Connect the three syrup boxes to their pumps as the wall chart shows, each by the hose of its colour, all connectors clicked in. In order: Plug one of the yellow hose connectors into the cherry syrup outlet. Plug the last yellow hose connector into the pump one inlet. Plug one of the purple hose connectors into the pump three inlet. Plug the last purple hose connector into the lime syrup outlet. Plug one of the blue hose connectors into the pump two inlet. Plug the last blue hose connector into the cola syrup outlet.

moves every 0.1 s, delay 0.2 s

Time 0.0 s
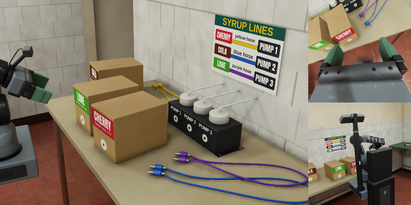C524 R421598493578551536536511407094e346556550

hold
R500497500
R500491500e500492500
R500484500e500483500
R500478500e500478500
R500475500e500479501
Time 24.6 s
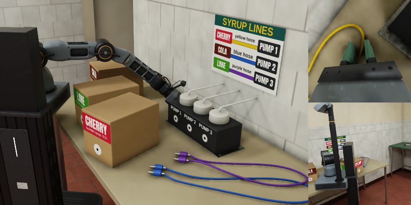C524 R543688666573567485481500402017e441606650

hold
hold
R500497500
R500492500
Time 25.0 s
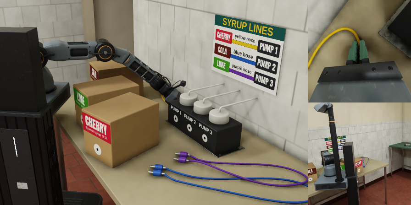C524 R543688666573567486481500402006e441606650

R501485500
R500479500
R500482500
R500490500
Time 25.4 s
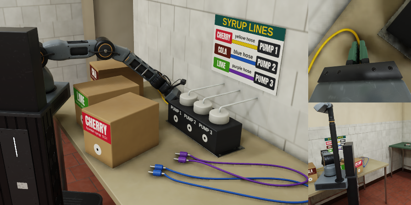C524 R543685666573567486481500402006e441602650

hold
hold
hold
hold
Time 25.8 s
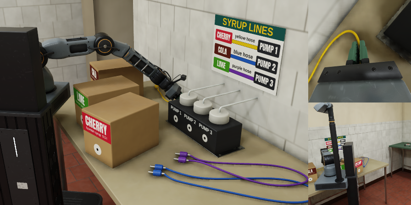C524 R543680666573567486481500402006e441598650

R496499497500502501500
R491497494501505502500
R484494490501508502500
R478492486501511503500
R470490480502514505500
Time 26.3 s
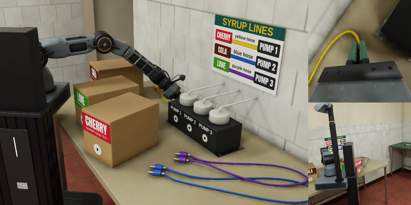C524 R540679664571568483476500403006e440596650

R464487475503517506500
R461484470502520506500
R464482465501521506500
R472479459501520504500
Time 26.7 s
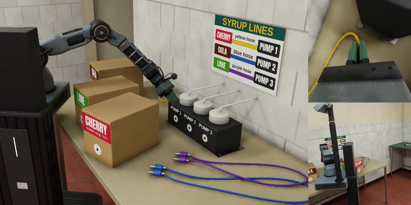C524 R524673654560574469452501412006e436578649

R481477454501520502500
R487476453500519501500
R491477455499517500500
R493482456499514501500
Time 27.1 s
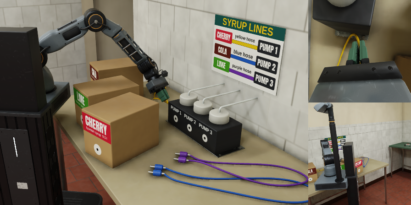C524 R515665638548576456432501427006e434569644

R495489457500512501500
R499502458502508502500
R504515458504504503500
R507526459505501504500
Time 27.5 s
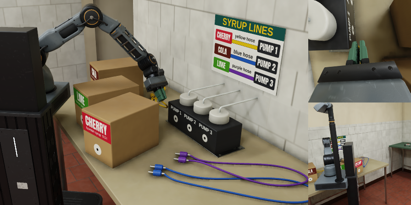C524 R512659618537578449418500442006e433563634

R508532460506499505500
R508534463506497504500
R507534466506497503500
R505532474504498502500
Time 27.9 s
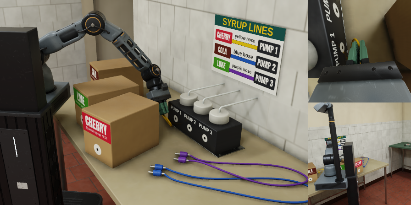C524 R515672601531584456419499442006e438572624

R504529482502499501500
R503523490501500501500
R501517495
R500509498
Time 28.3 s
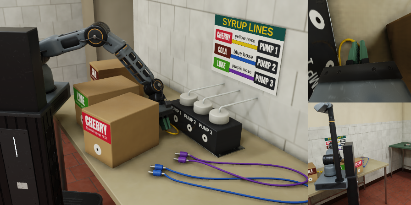C524 R516685592530587460420500440006e442582618

hold
hold
hold
hold
hold
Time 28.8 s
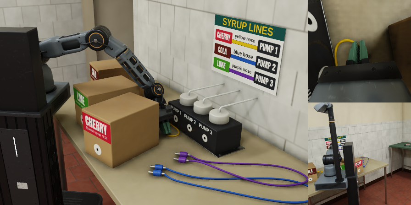C524 R516687592530587460420500440006e442584617

R500500500500500500524
hold
hold
hold
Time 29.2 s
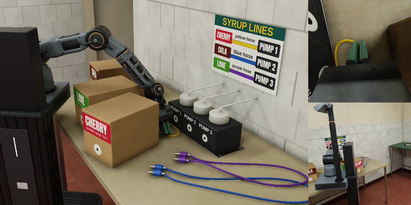C524 R516687592530587460420500440006e442584617

hold
hold
hold
hold
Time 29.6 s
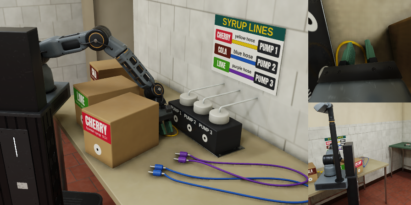C524 R516687592530587460420500440030e442584617

R500497500
R500492500
R500485500
R500479500
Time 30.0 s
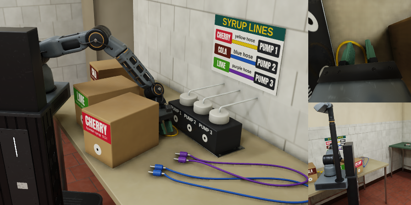C524 R517686592530587460420500440030e442584617

R500476500
R500478500
R500485500
R500493500
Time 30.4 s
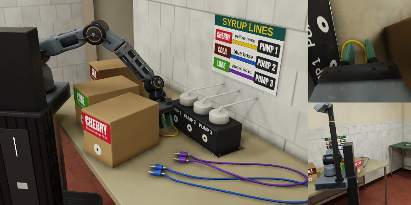C524 R516677592530587460420500440030e439576617

R500498500
hold
hold
R502494503499497499506
R504487507498493498500
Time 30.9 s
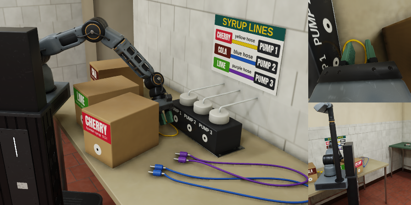C524 R517675592530587460420500440030e439575618

R505480511497488498500
R506474514496485497500
R508469518495482496500
R510465522494479495500
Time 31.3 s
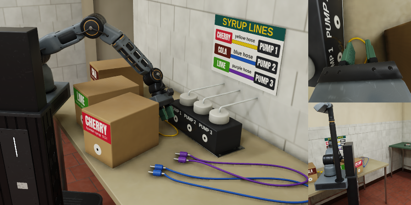C524 R519667596539584461430500428035e436569619

R511464525495477495500
R512466528496476494500
R513470532497476493500
R513475535498476493500
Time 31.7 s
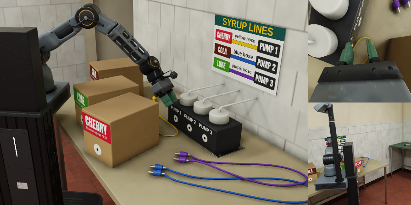C524 R524652606556577471457498410036e430559622

R513481539500475494500
R512487543502475494500
R509494546504475494500
R506500546504475495500
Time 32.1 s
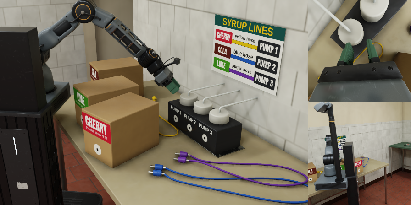C524 R529643623570571494492499400036e428556625

R501505545504475496500
R497508545504474497500
R492511544502474498500
R488512543500473499500
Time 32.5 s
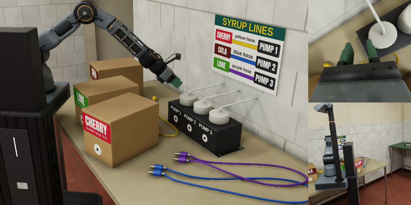C524 R531645643571566525530504405036e430558627

R484511541498473499500
R481511539498473499500
R479511537498473499500
R476512536498472500500
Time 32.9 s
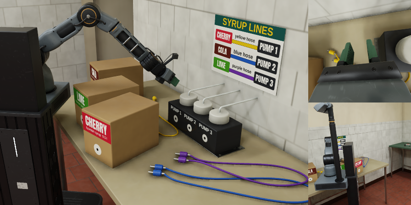C524 R525649660557566549565501424036e432561630

R474511535499472500500
R473510533500473500500
R473510531501473501500
R474511528501473501500
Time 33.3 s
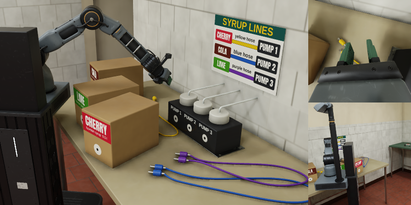C524 R514654676533567566590500456036e434565634

R476512524502475501500
R480511519502478500500
R486510513502482500500
R490509509502485500500
